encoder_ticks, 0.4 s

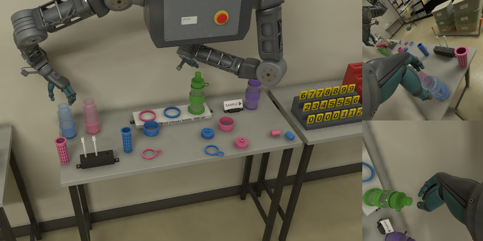R joints -19 12 -49 117 -55 -78 18, 317 -98 293, 21 -61 -76, 94 34 -2, 12, tips 15 32 124, 24 61 125, 7 57 125, -10 40 66. L joints 19 69 -59 69 -66 73 40, 291 510 202, 0 0 -100, 49 87 0, 74, tips 15 -2 125, 24 -91 125, 7 -91 125, -10 -40 66. Torso joints 738. Base. Camera -1210 346 1213, 76 -19 -62, -23 -97 1
1835,2189,1489,3378,1418,1155,2252,12,15,32,124,24,61,125,7,57,125,-10,40,66,2267,2838,1374,2830,1300,2882,2506,74,15,-2,125,24,-91,125,7,-91,125,-10,-40,66,738,0,0,2048

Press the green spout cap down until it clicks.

1806,2232,1590,3463,1634,1224,2282,1,15,40,124,24,54,125,7,51,125,-10,40,66,2267,2838,1373,2830,1299,2881,2506,74,15,-2,124,24,-91,125,6,-91,125,-10,-40,66,738,0,0,2048
